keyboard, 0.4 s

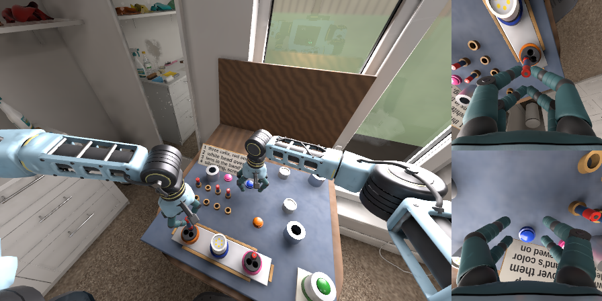R 102 541 362, 0 100 -1, -100 0 5, 49, tips 18 -33 131, 19 32 131, -19 33 131, -19 -33 131. L -123 461 206, 0 100 1, -75 1 -66, 9, tips 19 12 130, 19 -13 131, -19 -5 129, -19 6 128. Base. Camera 595, 0 69 72, 100 0 0

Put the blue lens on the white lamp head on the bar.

R> w2 L> d1 f10 s2 e1 x9
